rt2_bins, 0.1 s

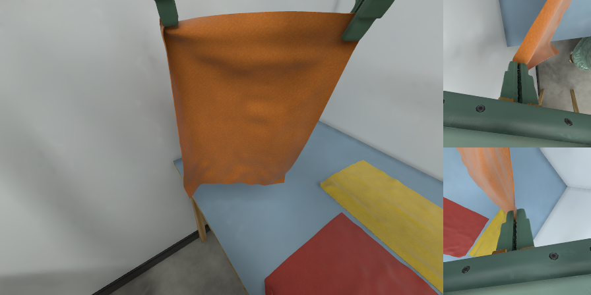R 443 -128 1279, 50 -1 -87, 87 -1 50, 2. L 444 102 1292, 37 0 -93, -90 -24 -36, 2. Base. Head 6 41. Camera 185 8 1298, 75 7 -66, 10 -100 0

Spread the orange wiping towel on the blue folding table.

0 128 128 128 128 128 128 255 128 128 128 128 128 128 255 128 128 128 128 128
